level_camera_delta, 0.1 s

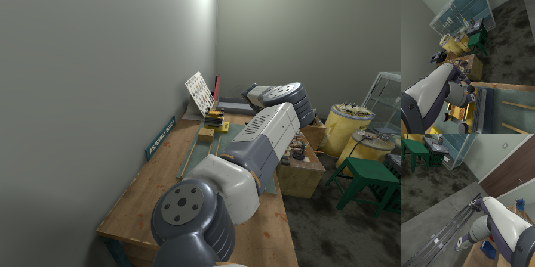R 570 280 -19, 0 100 0, 99 0 12, 96, tips 15 -12 123, 21 106 124, 4 106 125, -13 107 122, -28 104 102. L 330 420 726, 3 100 2, -92 3 -38, 15, tips 17 -26 124, 15 -68 125, 7 -43 68, -10 -41 60, -22 -40 54. Base. Head 83 31. Camera 553, 0 52 85, 100 0 0

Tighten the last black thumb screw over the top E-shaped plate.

R500500500 L500501500500485500501t499500500i500500500m499500505r500500504l500501503 B500500500
